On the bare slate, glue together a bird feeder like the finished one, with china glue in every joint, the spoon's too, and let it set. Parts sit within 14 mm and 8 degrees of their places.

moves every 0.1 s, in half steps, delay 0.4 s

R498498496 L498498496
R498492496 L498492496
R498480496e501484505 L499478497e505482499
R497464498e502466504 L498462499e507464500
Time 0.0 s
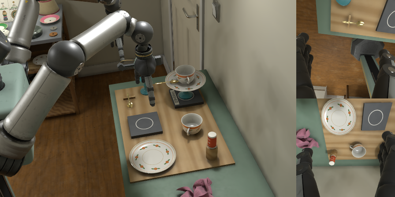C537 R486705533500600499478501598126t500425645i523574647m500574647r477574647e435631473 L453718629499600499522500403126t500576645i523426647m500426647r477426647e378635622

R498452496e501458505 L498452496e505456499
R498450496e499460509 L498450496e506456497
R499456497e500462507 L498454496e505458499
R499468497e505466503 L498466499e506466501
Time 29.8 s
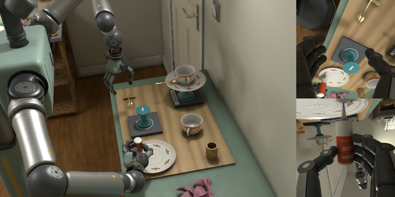C537 R472762517501526597400500501026t500477645i523519647m500521646r477520647e421688414 L454742595500600500585500553076t500548645i523455647m500454647r477454646e430642660

R499472497
hold
hold
hold
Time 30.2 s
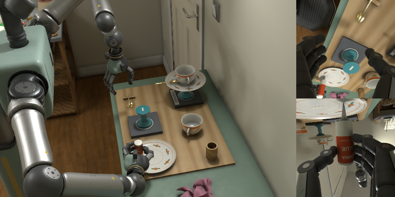C537 R472760514501526597400500501026t500477645i523519647m500521646r477520646e418687413 L454742595500600500585500553076t500548645i523455647m500454647r477454646e430642660

hold
R517486502500506500500 Lt500499500i500501500m500501500r500502500
R538472504500516500500 Lt500495500i500504500m500504500r500505500
R562458507500524500500
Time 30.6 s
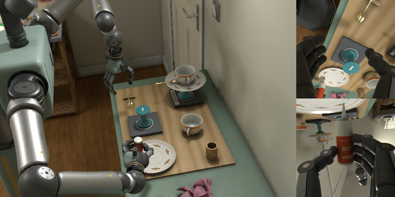C537 R473757513501526597400500501026t500477645i523519647m500521646r477520646e416686412 L454742595500600500585500553076t500548645i523455647m500454647r477454646e430642660

R579450509500530500500 L496500498m500504500
R589450510498534499500 L494502486t500499500i500501500m500501500r500501500
R589460510498536499500 L488506467t500495500i500503500m500503500r500504500
R594474510498538499500 L483508442t500499500i500501500m500501500r500501500
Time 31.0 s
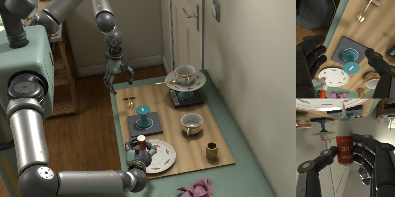C537 R477754514506526596400500507026t500477645i523519647m500521646r477520646e416686412 L454742595500600500585500553074t500547645i523456647m500455647r477456646e430642660

R594488510496538500500e544498516 L479512427t500494499i500503499m500503499r500503500
R596490511496538500500 L480514420t500501500i500499500m500500499r500499500
R597490511494538499500 L482516421i500499500
R597494511494538499500 L490524423m500499500e537514422
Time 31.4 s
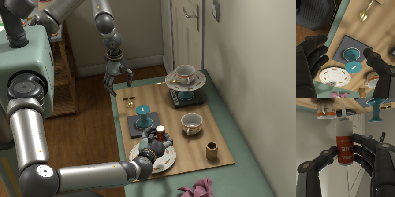C537 R497745515530527592405500531026t500477645i523519647m500521646r477520646e417685412 L452743591500600500585500553067t500543645i523458647m500458647r477459646e433643657

R597492513496538500500e563502534 L501534427e535520422
R591498510496536500500 L518542438r500499500e533530431
R580508511494532499500 L529548443e530536437
R547532508496520500500 L535550448
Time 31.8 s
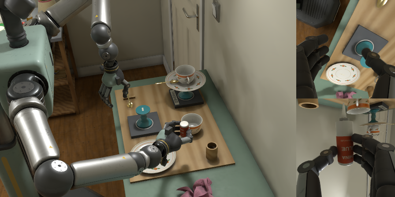C537 R519743517553530579417501556026t500477645i523519647m500521646r477520646e427685416 L449746574500600501585500553064t500541645i523460647m500460646r477460646e442644642

R516548504 L537552449
R498550499 L536552447
R496536500 L535550448
R497516501 L529538461
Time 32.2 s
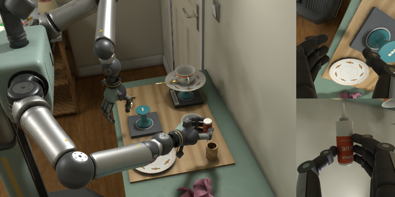C537 R539743519572532562434504575026t500477645i523519647m500521646r477520646e440686424 L452755559500600501585500553065t500542645i523459647m500459646r477459646e449649625

L520528474
L510512489
L501502498
hold
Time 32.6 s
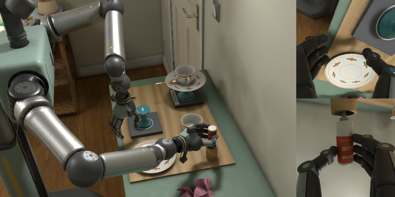C537 R542752519574532559436504577026t500477645i523519647m500521646r477520646e443690427 L460765549500600501585500553065t500542645i523459647m500459646r477459646e454659612

hold
hold
R497500501
hold
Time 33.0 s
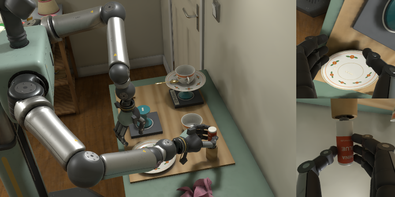C537 R542753519574532559436504577026t500477645i523519647m500521646r477520646e444691427 L464770544500600500585500553065t500542645i523459647m500459646r477459646e454662608

R498504504
R498506504
R496508503
R497508501
R497510501
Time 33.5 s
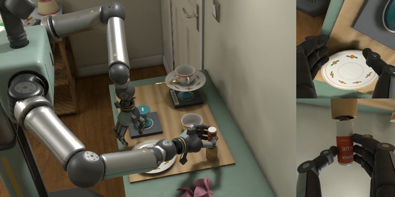C537 R542754519574532559436504577026t500477645i523519647m500521646r477520646e444691427 L464770544500600500585500553065t500542645i523459647m500459646r477459646e454662608

R497508501
R497508501
R497508501
R497510501
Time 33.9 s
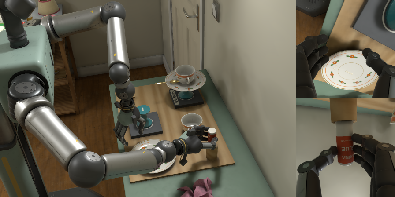C537 R542756519574532559436504577026t500477645i523519647m500521646r477520646e444692428 L464770544500600500585500553065t500542645i523459647m500459646r477459646e454662608

R497508501
R497508501
R499508502
R499508502
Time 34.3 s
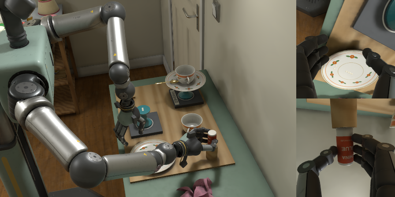C537 R542758519574532559436504577026t500477645i523519647m500521646r477520646e445693429 L464770544500600500585500553065t500542645i523459647m500459646r477459646e454662608

R497512501
R496496500
R496496500
hold
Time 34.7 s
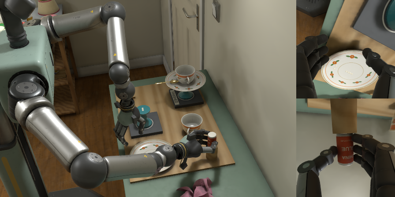C537 R542760519574532559436504577026t500477645i523519647m500521646r477520646e445694429 L464770544500600500585500553065t500542645i523459647m500459646r477459646e454662608

hold
hold
hold
Rt500506499i500498500m500496499r500496499
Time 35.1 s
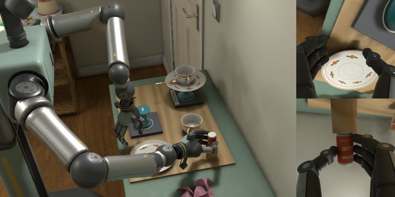C537 R542760519574532559436504577026t500477645i523519647m500521646r477520646e445694429 L464770544500600500585500553065t500542645i523459647m500459646r477459646e454662608

R497496501t500499500i500499500m500499500r500499500
Ri500501500m500501500r500501500
R496494500498500499500
R483490489491490500500t500500499i500502500m500501500r500502500
R469484477483480498500t500499500i500502500m500501500
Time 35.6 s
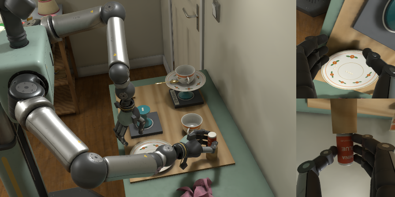C537 R542760519574532559436504577026t500477645i523519647m500521646r477520647e445694429 L464770544500600500585500553065t500542645i523459647m500459646r477459646e454662608

R462484474479476498500t500495500i500506500m500505500r500505500
R463490476476474499500t500492500i500510500m500509500r500509500
R471496483476472499500t500489500i500512500m500511500r500511500
R479500492476472499500t500488500i500513500m500512500r500512500
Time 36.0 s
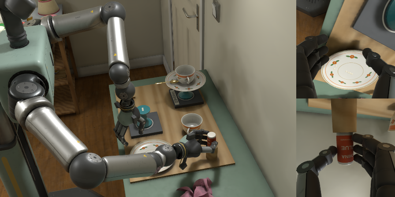C537 R540760518572534560434506575029t500475645i523520647m500522647r477522647e444693428 L464770544500600500585500553065t500542645i523459647m500459646r477459646e454662608

R483502494476472499500t500488500i500512500m500511500r500512500
R482504495476472499500t500492500m500508500
R480504494475472501500
R479504496475472501500
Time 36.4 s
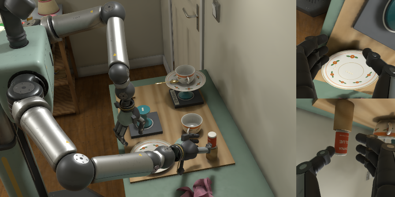C537 R533758513560544567421519559043t500469645i523529647m500529647r477529647e438687423 L464770544500600500585500553065t500542645i523459647m500459646r477459646e454662608

R481504497476472499500e518474514
R481506497474472498500
R482504495474472498500
R480506494476472499500
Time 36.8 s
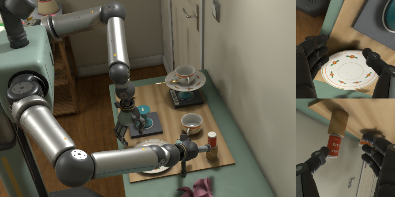C537 R529760511546556569411528536063t500459645i523540647m500540647r477540647e438683423 L464770544500600500585500553065t500542645i523459647m500459646r477459646e454662608

R479506496476472499500
R479506498474472498500
R481504497474472498500e525484522
R481504497475472501500e528488525
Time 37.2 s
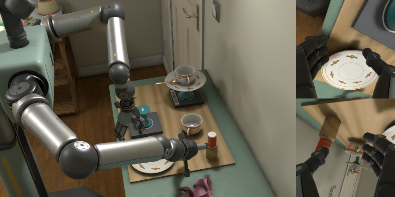C537 R525761510533568565407534511065t500458645i523541647m500540647r477541647e442678425 L464770544500600500585500553065t500542645i523459647m500459646r477459646e454662608

R479506496475472501500
R479506496474472498500
R479506498474472498500
R479506498476472499500
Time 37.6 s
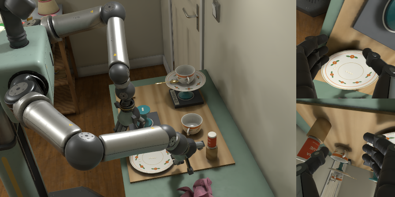C537 R521763508521579557408535485065t500458645i523541647m500540647r477541647e446674429 L464770544500600500585500553065t500542645i523459647m500459646r477459646e454662608

R480504499476474499500e527492531
R479506498476474499500e525492531
R479508498474472498500e528488537
R479506496474472498500
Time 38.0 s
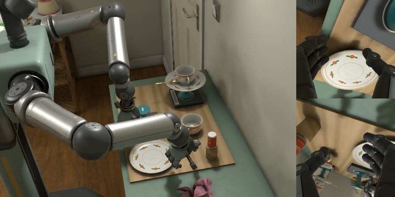C537 R516765507510589545414530459065t500458645i523541647m500540647r477541647e451670434 L464770544500600500585500553065t500542645i523459647m500459646r477459646e454662608

R479506498476472499500e525492535
R479506498476472499500e525500535
R479506498474472498500
R480506499476474499500
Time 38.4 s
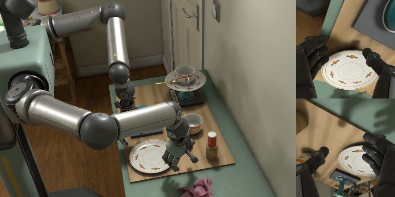C537 R512767506504596529425522438065t500458645i523541647m500540647r477541647e456667440 L464770544500600500585500553065t500542645i523459647m500459646r477459646e454662608

R483504498480480499500
R487502498485486499500
R491500500491492500500
hold
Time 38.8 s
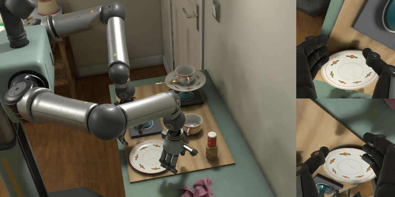C537 R508769504500599511441509420065t500458645i523541647m500540647r477541647e461665447 L464770544500600500585500553065t500542645i523459647m500459646r477459646e454662608

hold
hold
R498506504 L500506500
R496514507 L501514498
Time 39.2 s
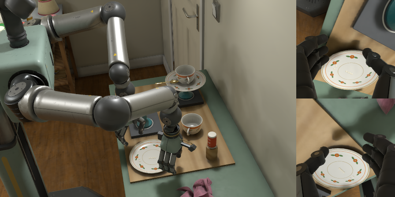C537 R505770504500600500450500413065t500458645i523541647m500540647r477541647e464663453 L464770544500600500585500553065t500542645i523459647m500459646r477459646e454662608

R494520508 L502524496
R494524508 L502528496
R495526504 L501528498
R495524504 L503526499
R494518504 L500520500
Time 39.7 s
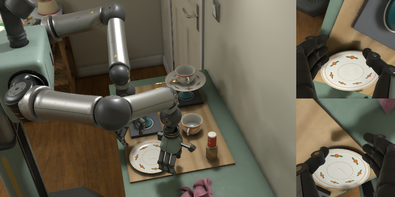C537 R505772504500600500450500413065t500458645i523541647m500540647r477541647e464664453 L464772543500600500585500553065t500542645i523459647m500459646r477459646e454663607

R496512503 L498514499
hold
R497500501
L499500502
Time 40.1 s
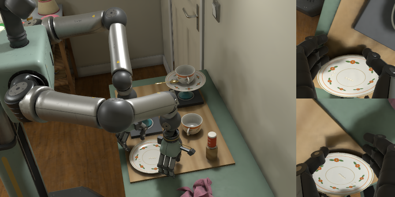C537 R505778505500600500450500413065t500458645i523541647m500540647r477541647e466668455 L465778543500600500585500553065t500542645i523459647m500459646r477459646e455667605

hold
Lm500500501
R495498506 L501500498
R491498509 L505500496
R488498510 L506500492
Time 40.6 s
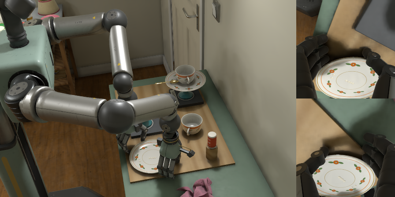C537 R504779505500600500450500413065t500458645i523541647m500540647r477541647e466669455 L465780542500600500585500553065t500542645i523459647m500459646r477459646e455669605

R488498510 L508500493
R488500510t500499500 L508500493
R491500509502498501500 L508500493i500502499
R491498509r500497500 Lr500503500
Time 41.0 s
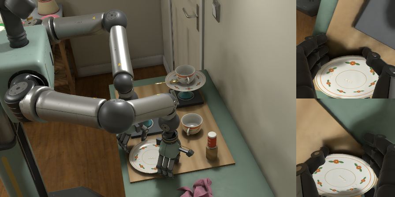C537 R504779506500600500450500413065t500458645i523541647m500540647r477541647e466669455 L466780542500600500585500553066t500542645i523458647m500459647r477459646e455669604

Rr500496499 Lt500501499i500502500
L506500492i500500501r500504500
Rt500498500r500495499 Lm500501500r500505500
Lt500502500r500506500
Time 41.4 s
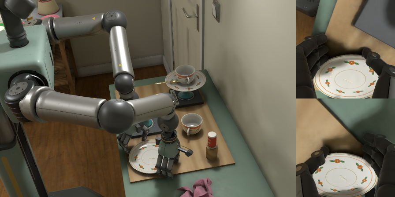C537 R503780506500600500450500414065t500458645i523541647m500540647r477544647e466669455 L466780541499600501585501553066t500542645i523459646m500458647r477456647e455669604

Rr500494500
R490496511r500494500 L507496495i500499500r500507500
R490482511r500493500 L507484495
R488464514 L507464495r500507500
R486444520r500493500 L504442502r500508500
R485428529 L502426510
R484422532r500492500 L500418513
